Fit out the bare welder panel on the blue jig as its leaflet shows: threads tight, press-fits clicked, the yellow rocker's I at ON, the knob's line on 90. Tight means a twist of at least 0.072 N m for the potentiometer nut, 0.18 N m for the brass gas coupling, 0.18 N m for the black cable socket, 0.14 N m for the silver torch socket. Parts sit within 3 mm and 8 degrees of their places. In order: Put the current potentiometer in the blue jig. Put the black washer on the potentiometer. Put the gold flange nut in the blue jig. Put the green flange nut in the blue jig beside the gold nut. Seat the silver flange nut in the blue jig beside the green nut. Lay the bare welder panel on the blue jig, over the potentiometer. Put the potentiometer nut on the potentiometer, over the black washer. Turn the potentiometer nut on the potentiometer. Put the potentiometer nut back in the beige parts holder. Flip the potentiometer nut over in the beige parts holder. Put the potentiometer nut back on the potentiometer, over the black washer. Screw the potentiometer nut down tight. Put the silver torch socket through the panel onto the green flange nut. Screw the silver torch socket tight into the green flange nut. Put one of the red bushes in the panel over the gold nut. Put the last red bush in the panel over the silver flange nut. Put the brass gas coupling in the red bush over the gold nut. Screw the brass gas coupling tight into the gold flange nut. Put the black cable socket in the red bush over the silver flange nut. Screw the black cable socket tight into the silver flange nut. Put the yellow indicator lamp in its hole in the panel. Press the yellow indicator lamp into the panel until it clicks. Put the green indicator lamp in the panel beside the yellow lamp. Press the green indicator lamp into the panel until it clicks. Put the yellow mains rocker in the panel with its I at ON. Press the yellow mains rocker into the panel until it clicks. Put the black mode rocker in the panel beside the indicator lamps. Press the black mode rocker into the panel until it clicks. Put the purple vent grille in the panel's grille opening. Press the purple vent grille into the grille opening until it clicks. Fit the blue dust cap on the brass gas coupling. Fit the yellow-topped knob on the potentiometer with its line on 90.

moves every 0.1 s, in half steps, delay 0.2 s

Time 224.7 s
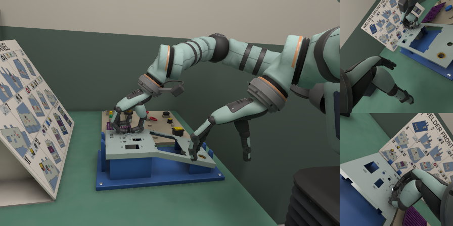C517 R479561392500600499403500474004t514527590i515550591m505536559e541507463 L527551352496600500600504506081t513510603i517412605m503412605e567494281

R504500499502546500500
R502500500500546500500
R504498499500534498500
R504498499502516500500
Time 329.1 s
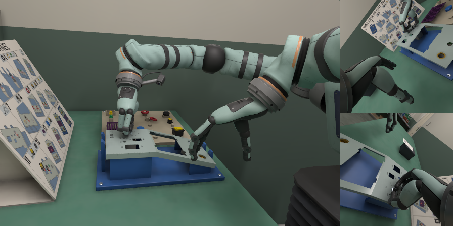C517 R479561391500600500493500400005t515525591i516549592m505537562e537516458 L527551352496600500600504506081t513510603i517412605m503412605e567494281

R502498502500538500500
R500498502502582500500i501496498m500500497
R503498504500602500500t501505498i501495498
R503498504498604502500m500500497e520420500
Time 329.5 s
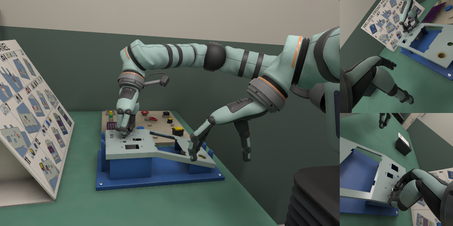C517 R479561391500600501472501404005t514526590i515549591m506537560e538515460 L527551352496600500600504506081t513510603i517412605m503412605e567494281

R504498501498604502500t501506498i501494497
R504498501500604500500
R504498501500606500500t500507498i501492497m500500498
R504498501500610502500e497454407
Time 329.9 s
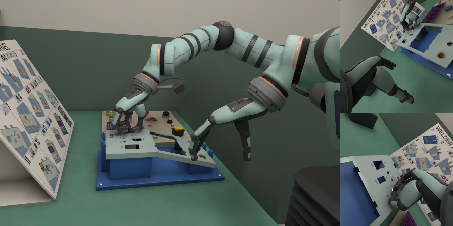C517 R479561392501600500412500453004t515526590i515549592m506537557e543498461 L527551352496600500600504506081t513510603i517412605m503412605e567494281

R504498501500610502500t501508497i502491496m500500498
R504500501502610502500
R504500499502582502500t501509496i502490494m500501498
R504498497502536502500
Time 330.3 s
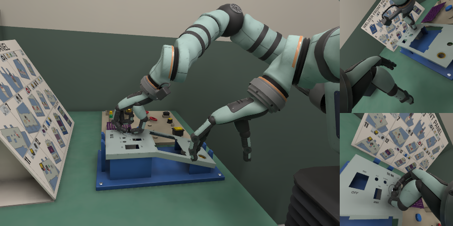C517 R480561392500600499405501533004t515526590i516549592m506537555e543488444 L527551352496600500600504506081t513510603i517412605m503412605e567494281

R504498499502508500500
hold
Rt500508497i502491495m500500499
Rt500504499i501495498
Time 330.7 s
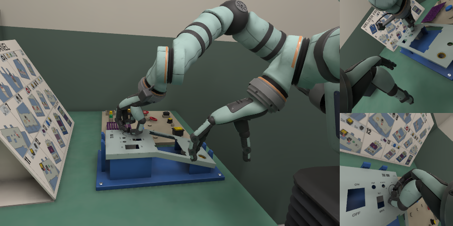C517 R480561392500600499417500556004t515527590i515549592m506538554e544486433 L527551352496600500600504506081t513510603i517412605m503412605e567494281

R502498500500496500500t500499500i499500500m500500501
R502500498500468500500i500501500m500500501e497506525
R500500498502426500500t500498500i500502500
R500500500502400500500t500497500i500503500
R500498500500392500500t500496500i500503500e498538598
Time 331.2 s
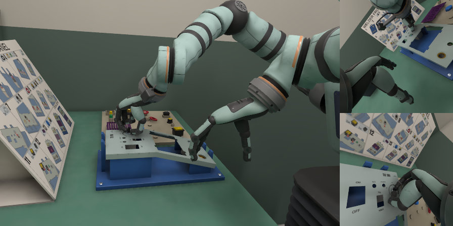C517 R480561392500600500412500548005t515526590i515549592m506538554e544486436 L527551352496600500600504506081t513510603i517412605m503412605e567494281

R500498500498390500500t500498500i499503500
R502498500498392500500t500501500i499503501
R500498500500396500500t500501500
R498498500500396500500
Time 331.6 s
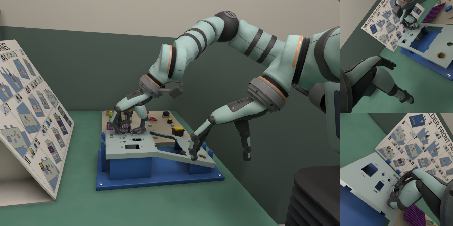C517 R480561391500600501402501481009t515523590i515552591m506538554e543493456 L527551352496600500600504506081t513510603i517412605m503412605e567494281

R500498500498396498500
R502498500498392498500
R504500497496410501500
R504500497496454501500
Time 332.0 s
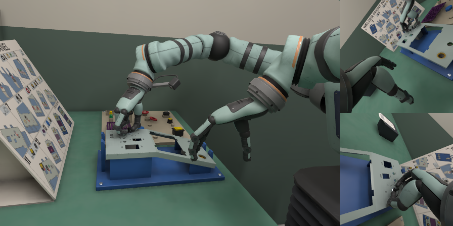C517 R479561391500600502453501412009t515524590i515554592m506538554e541509463 L527551352496600500600504506081t513510603i517412605m503412605e567494281

hold
R504498501500498500500
hold
Rt500504500i501495500m500499509
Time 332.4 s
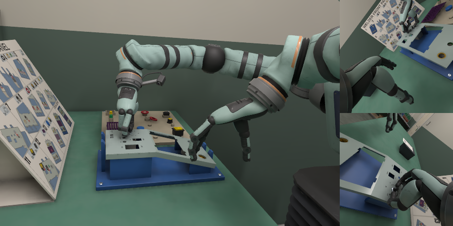C517 R479561391499600500492500400009t515524590i515554592m506538554e538516458 L527551352496600500600504506081t513510603i517412605m503412605e567494281

Rt500504501
Ri501495500
Rt499498500i500495500
Rt500500499i500498499
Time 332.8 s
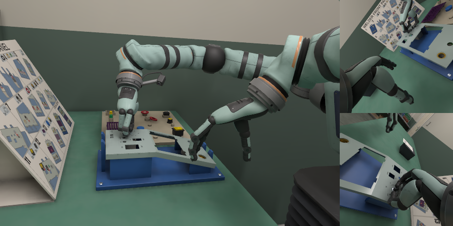C517 R479561391500600500492499400005t515526590i515550592m506536560e537517458 L527551352496600500600504506081t513510603i517412605m503412605e567494281

Rt500502498i500497498m500500498
Rt501504498m500500497
Rt501505499i501497499
Rt500504499m500500497
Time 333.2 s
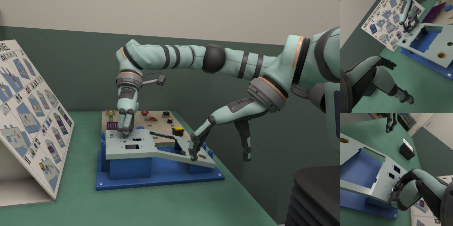C517 R480561391500600500492500400005t515525590i515549591m506537562e537517458 L527551352496600500600504506081t513510603i517412605m503412605e567494281

hold
Rt500503499i500496498
hold
R502498500500508500500
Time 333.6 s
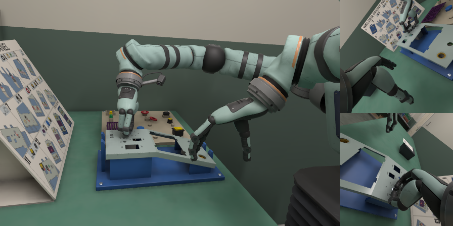C517 R479561391500600500492500400004t515527590i516549592m506537559e537516458 L527551352496600500600504506081t513510603i517412605m503412605e567494281

R502498500500528500500
R500498502500542500500
R502498502500544500500
R502498502500546500500
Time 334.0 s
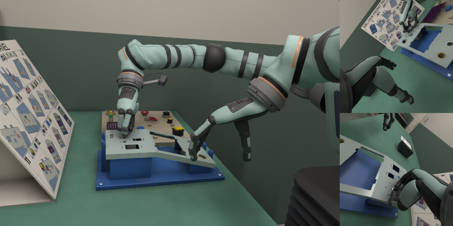C517 R479561391500600500483500401004t515526590i515549592m506537558e538515460 L527551352496600500600504506081t513510603i517412605m503412605e567494281

R502498502500546500500
R502498502500544500500
R502498502500544500500e507466496
R502498502500546500500
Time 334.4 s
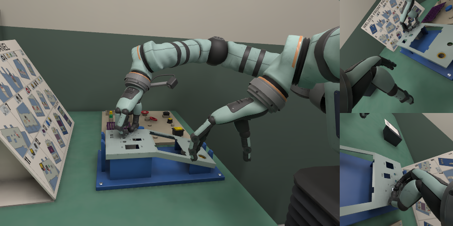C517 R479561391500600500454500411004t515526590i515549592m506537558e541510464 L527551352496600500600504506081t513510603i517412605m503412605e567494281

R502498502500546502500
R502498500498544502500t501504499i501495498m500500499
R502498500498544500500
R502498502500546500500t501505499i501494497m500500498
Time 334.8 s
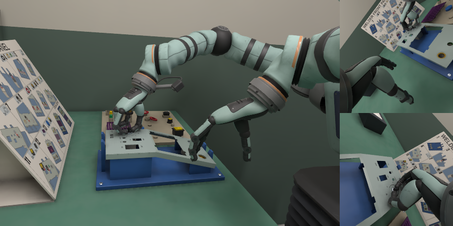C517 R479561392500600500424500436004t515526590i515549592m506537558e543501463 L527551352496600500600504506081t513510603i517412605m503412605e567494281

R502498502500546500500e499472465
R502498502500546500500t500506498i501493496
R504498501500546500500
R504498499500546500500t501508498i502492496m500500499
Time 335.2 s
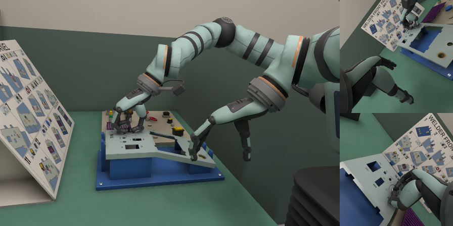C517 R479561392500600500406499465004t515526590i515549592m506537556e543495458 L527551352496600500600504506081t513510603i517412605m503412605e567494281

R504498499500546500500
R504498501500546500500t501509497i502491495m500501498
R502500500500546500500
R502500500500536500500t500509496i501489494
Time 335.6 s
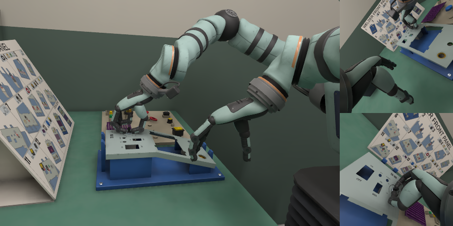C517 R479561392500600500400500495004t515527590i516549592m506537556e543490451 L527551352496600500600504506081t513510603i517412605m503412605e567494281

R502500500502518500500
hold
hold
R502498502500500500500t501510496m500500499
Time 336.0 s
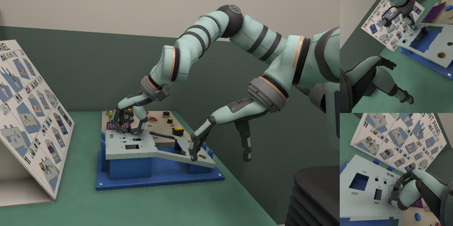C517 R480561392499600500403499525004t515527590i516549592m506538554e543488444 L527551352496600500600504506081t513510603i517412605m503412605e567494281

hold
hold
hold
hold
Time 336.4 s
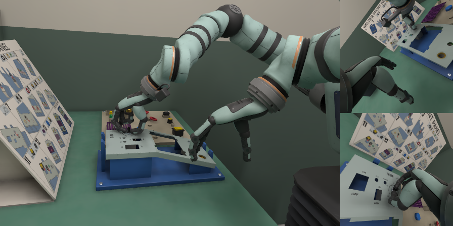C517 R480561392499600500403499525004t515527590i516549592m506538553e543488444 L527551352496600500600504506081t513510603i517412605m503412605e567494281

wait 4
Rt500505498i500494497
Rt499500500i500499500
R502496502t500499500i500501500
Rt500498500i500502500
Rt500497500i500503500
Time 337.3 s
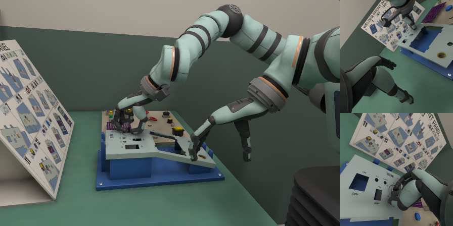C517 R480560392500600500403499525004t515526590i516549593m506538553e543488444 L527551352496600500600504506081t513510603i517412605m503412605e567494281

Rt500496500i500503500
Rt500498500i500505500m500499503
Ri499504499m500500505
R502498500t500501500i499502499
Rm500500505
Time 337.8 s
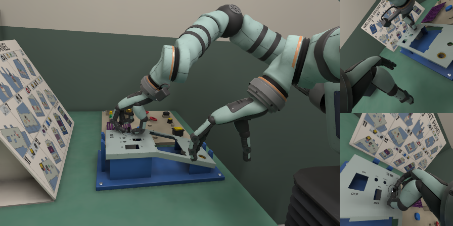C517 R480560392500600500403499525009t515523590i516553592m506537554e543488444 L527551352496600500600504506081t513510603i517412605m503412605e567494281

Rm499499504
Rm499499504
hold
Rm500500501
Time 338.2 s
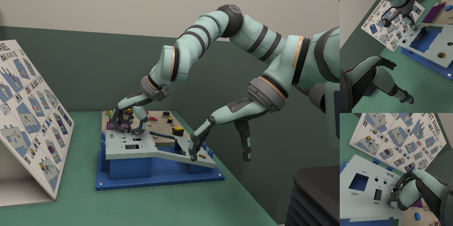C517 R480561392499600500403499525009t515524590i515555592m506537560e543488444 L527551352496600500600504506081t513510603i517412605m503412605e567494281

hold
R502498500500478500500
R502500500500436498500
R502500500500408498500
R502498502498400500500
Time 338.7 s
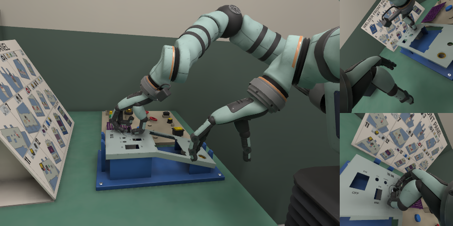C517 R479561392500600501402499518009t515524590i515555592m505536562e543489446 L527551352496600500600504506081t513510603i517412605m503412605e567494281

R502498500498398500500
R500498498500398500500
R500498498498422500500
R502498500496462501500
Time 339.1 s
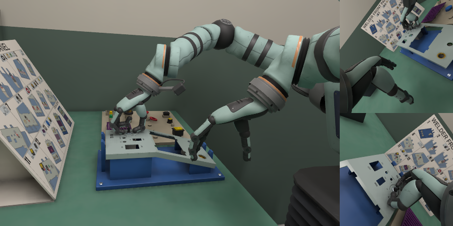C517 R480561392500600501415501448009t515524590i515555591m505536562e543499461 L527551352496600500600504506081t513510603i517412605m503412605e567494281

hold
hold
Ri499500500
hold
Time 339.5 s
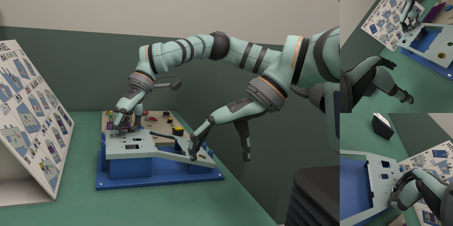C517 R479561392499600500438500421009t515524590i515555591m505536562e542506465 L527551352496600500600504506081t513510603i517412605m503412605e567494281

Rt500502500i500498500
Rt500505500i501495500
Rt500504500
Rt500503500i500495500
Rt500497500i500496500
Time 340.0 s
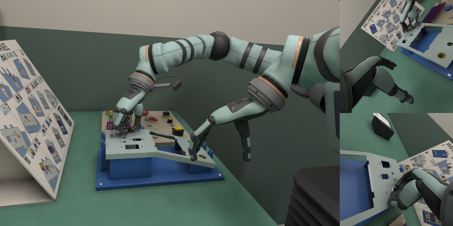C517 R479561391500600500438500421005t515526590i515552591m505536562e542506465 L527551352496600500600504506081t513510603i517412605m503412605e567494281

Rt500499499i500499499
Rt500502498i500497498m500500499
Rm500500498
hold
Rt501503499i501496499m500500498
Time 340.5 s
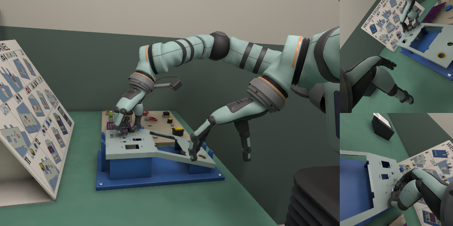C517 R479561391500600500438500421005t515526590i515550591m505536562e542506465 L527551352496600500600504506081t513510603i517412605m503412605e567494281

Rt501504499m500500498
Rt501505499i501495498m500500498
Rt501506498i501494497m500500498
Rt500507498i501493497m500500498
R502498500500502500500t500507497m500500498
R502498500500520500500t500508497i501492496m500500498e500484490
R502498502500538500500t501509496i502491495m500500498
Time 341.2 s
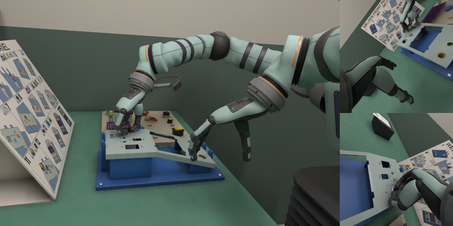C517 R479561391500600500438500421003t515527590i516549591m505536557e542506465 L527551352496600500600504506081t513510603i517412605m503412605e567494281

R502498502500544500500
R502498502500544500500
R504498501500546500500t501510496i500490495m500501498
R504498499500546500500
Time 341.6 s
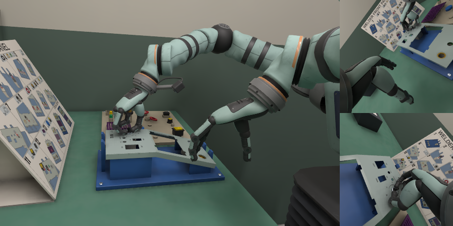C517 R479561392500600500419500441003t514527590i517549591m505536555e543500463 L527551352496600500600504506081t513510603i517412605m503412605e567494281

R502498500500546500500
R502498502502542502500e497480464
R502498502502526502500
hold
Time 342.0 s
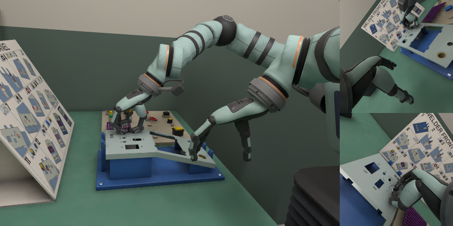C517 R479561392500600499404500472004t514527590i515549592m505537553e543495458 L527551352496600500600504506081t513510603i517412605m503412605e567494281

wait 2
Rt501505498i501495497
Rt499500500i500499500
Rt500499500i500501500
Rt500498500i500502500
Rt500497500i500503500
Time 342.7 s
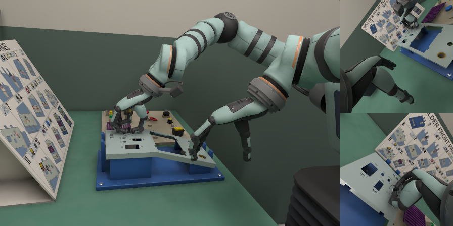C517 R479561392500600500402500479004t513527590i515549592m505537553e543492455 L527551352496600500600504506081t513510603i517412605m503412605e567494281

Rt500496500i500504500
Ri499504500
Rt500499500i499504500
hold
Rt500501500
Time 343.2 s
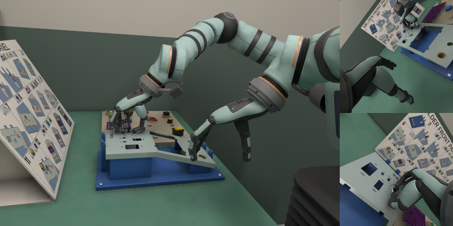C517 R479561392500600500402500479010t513523590i515553591m505537553e543492455 L527551352496600500600504506081t513510603i517412605m503412605e567494281

Ri499501501
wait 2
R502498500500460498500
R502498498500420498500
R500500500500406500500
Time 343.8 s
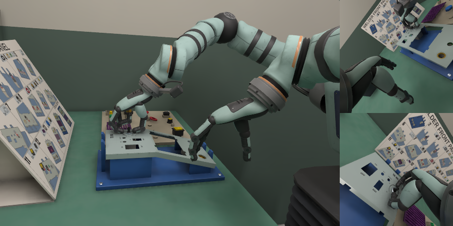C517 R479561392499600500402500479010t513524590i514555592m505537553e543492455 L527551352496600500600504506081t513510603i517412605m503412605e567494281

R500500500500404500500i500499500
R502500500498404500500
R502498500498410500500
R504498499498444500500
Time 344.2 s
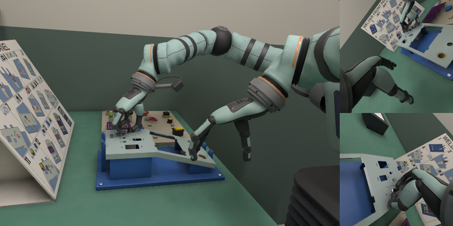C517 R479561391500600501435501424010t513524590i514555592m505537553e542504463 L527551352496600500600504506081t513510603i517412605m503412605e567494281

R504498499498480500500
R504498499i499501500m500500501
hold
hold
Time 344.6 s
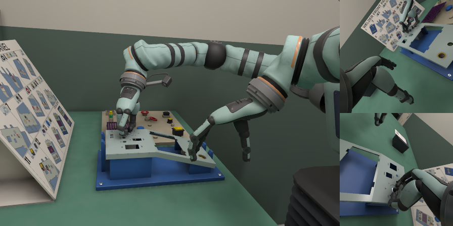C517 R479561391500600500473500404010t513524590i515554592m505537553e539514462 L527551352496600500600504506081t513510603i517412605m503412605e567494281

Ri499501500
Rt501505500i500495500m500499508
hold
hold
Rt501498500i501495500
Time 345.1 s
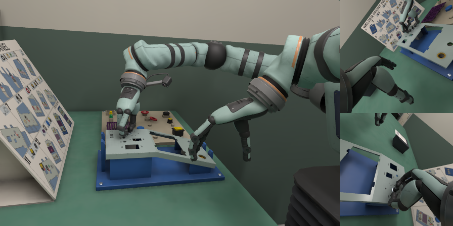C517 R479561391500600500473500404009t513524590i515554592m505537556e539514462 L527551352496600500600504506081t513510603i517412605m503412605e567494281

Ri501495500
Rt501499499i500499499
Rt500504498i500498498m500500499
Rm500500498
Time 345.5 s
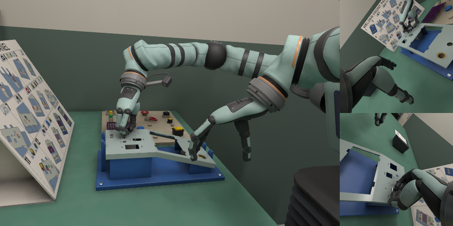C517 R479561391500600500473500404005t514525591i515549592m505536562e539514462 L527551352496600500600504506081t513510603i517412605m503412605e567494281

Rt500505499i500497499
Ri501496499m500500498
Rt501505498i501495498m500500498
Rt501506498i501494498m500500497
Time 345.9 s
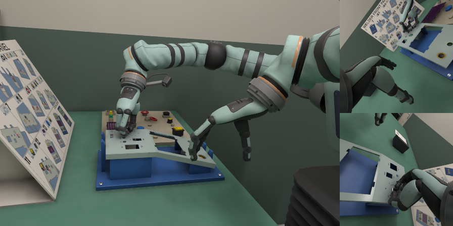C517 R479561391500600500473500404004t514526590i515549592m505536560e539514462 L527551352496600500600504506081t513510603i517412605m503412605e567494281

Rt501507498i501494497
hold
R502498500500510500500t501508497i501492496m500500498
R502498502500530500500e505478505
R502498502500542500500t501509496i502491495m500500498
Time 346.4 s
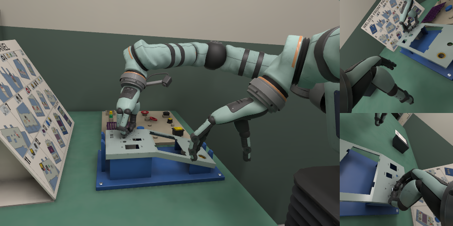C517 R479561391500600500472500404004t514526590i515549592m505536557e539514462 L527551352496600500600504506081t513510603i517412605m503412605e567494281

R502498502500544500500
R502498502500546500500t502510495i502490494m500501498
R502498502500546500500
R502498502500546500500
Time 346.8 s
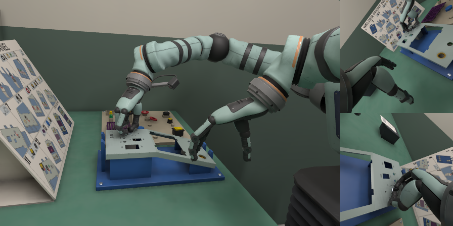C517 R479561391500600500445500417004t513526590i516549592m505536555e541508464 L527551352496600500600504506081t513510603i517412605m503412605e567494281

R502498502500546500500
R502498502498534500500
R502498502500516500500
hold
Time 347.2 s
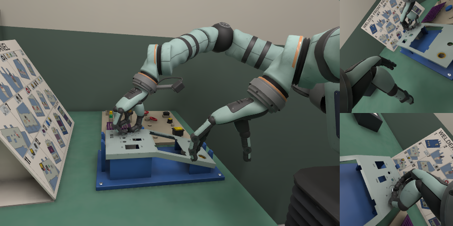C517 R479561391500600500420500440004t513526590i515549592m505537554e543500462 L527551352496600500600504506081t513510603i517412605m503412605e567494281

hold
Rt502508497i502492496m500500499
Rt501503499i501497499
Rt500499500i500501500m500500501
Rt499498500m500500501
Rt499497500i499502500
Rt499497500i499503500
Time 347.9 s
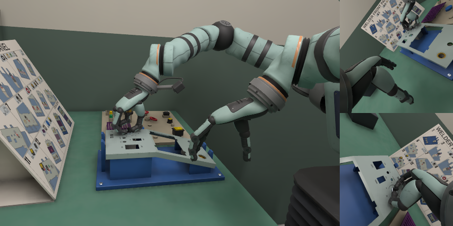C517 R479561392500600500418500443004t514526590i516549592m505537554e543498462 L527551352496600500600504506081t513510603i517412605m503412605e567494281

Rt500497500i499504500
Rt500499500i499504500
Ri499504500
Rt500501500
hold
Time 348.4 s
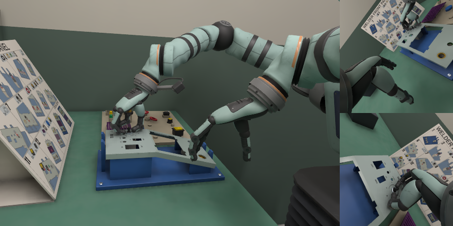C517 R479561392500600500418500443010t513523590i515552591m505537554e543498462 L527551352496600500600504506081t513510603i517412605m503412605e567494281

hold
R504496497500482502500i500500501
R504496497500466502500
R502496500498474500500t501500500m500499503
